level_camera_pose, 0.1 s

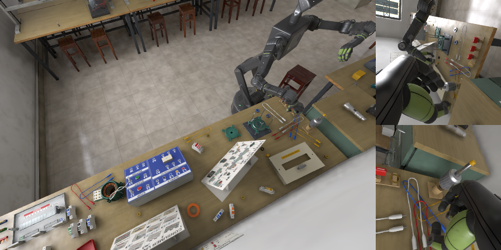R 727 1064 724, 2 100 0, 100 -2 -7, 10, tips 18 30 107, 18 65 108, 7 44 75, -10 40 66, -22 38 59. L 1103 871 1046, 5 81 -58, 100 1 9, 25, tips 15 -27 124, 21 -67 125, 4 -67 125, -13 -67 122, -28 -70 109. Base. Camera 2018, -4 86 51, 100 4 0
R682766431502600500600498493010t500500500i500500500m500500500r500500500l500500500 L776718512505581442600501509025t500500500i500500500m500500500r500500500l500500500 B500500500

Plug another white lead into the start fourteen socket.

R681779431502600499600498493010i500499500 Lt500501500i501499500m500499500
